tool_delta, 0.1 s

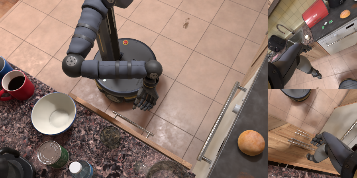R -19 1078 412, -50 57 -65, 43 82 38, 42, tips 15 18 124, 21 75 125, 4 76 126, -12 76 122, -28 77 109. L 238 731 822, 0 100 0, -91 0 42, 96, tips 15 12 123, 21 -106 124, 4 -106 125, -13 -107 122, -28 -104 102. Camera 2063, -3 91 42, 100 3 0

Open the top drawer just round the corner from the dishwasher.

R501521527509493488501t500500500i500500500m500500500r500500500 L500500500
